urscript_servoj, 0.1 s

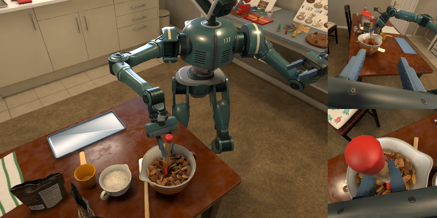R joints 97 49 -93 81 -94 58 13, 646 -273 211, 55 20 -81, 34 -94 1, 23. L joints 40 45 10 104 -62 87 -31, 433 247 389, 25 -95 -17, -97 -25 0, 60. Torso joints 322. Base. Camera 1239 -327 922, -76 5 -65, 8 100 -1
servoj([1.6961, 0.8632, -1.6267, 1.4076, -1.6350, 1.0156, 0.2278]) # right
rq_move(202) # right
servoj([0.6903, 0.7835, 0.1672, 1.8238, -1.0828, 1.5193, -0.5416]) # left
rq_move(117) # left
set_torso([0.322])
set_base([0.000, 0.000, 0.0000])

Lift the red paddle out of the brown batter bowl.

servoj([1.6985, 0.8942, -1.6246, 1.4245, -1.6268, 1.0332, 0.2077]) # right
rq_move(254) # right
servoj([0.6901, 0.7834, 0.1669, 1.8248, -1.0831, 1.5187, -0.5411]) # left
set_base([0.000, 0.000, -0.0003])
